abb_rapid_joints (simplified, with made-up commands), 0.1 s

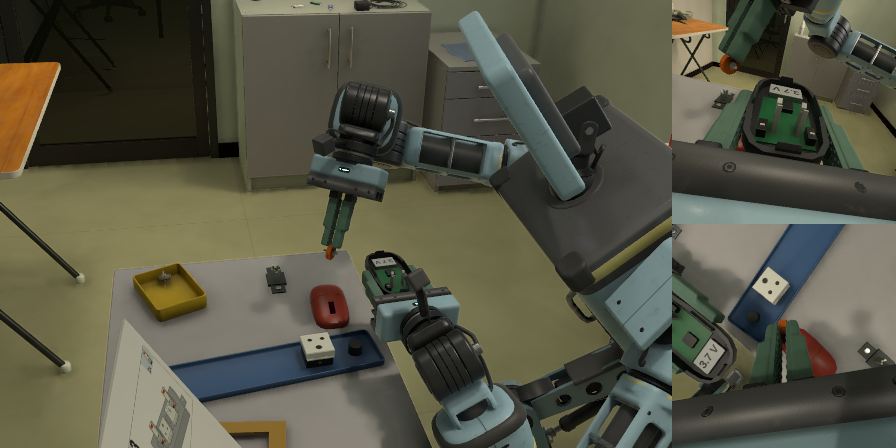R joints 138 14 -61 88 -94 93 17, 577 28 165, 28 41 -87, 84 -54 1, 6. L joints 75 24 -5 122 -80 70 -27, 501 100 137, 14 -99 0, -99 -14 -2, 60. Torso joints 173. Camera 732 998 734, -14 -86 -48, -99 15 3
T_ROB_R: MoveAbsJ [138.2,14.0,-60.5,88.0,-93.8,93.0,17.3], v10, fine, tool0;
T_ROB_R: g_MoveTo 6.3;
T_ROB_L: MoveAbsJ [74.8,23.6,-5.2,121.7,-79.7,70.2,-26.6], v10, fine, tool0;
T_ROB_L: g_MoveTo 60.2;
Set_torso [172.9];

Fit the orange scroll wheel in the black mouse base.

T_ROB_R: MoveAbsJ [139.6,10.1,-58.9,83.5,-90.1,93.6,8.8], v200, fine, tool0;
T_ROB_R: g_MoveTo 0.3;
T_ROB_L: g_MoveTo 50.2;
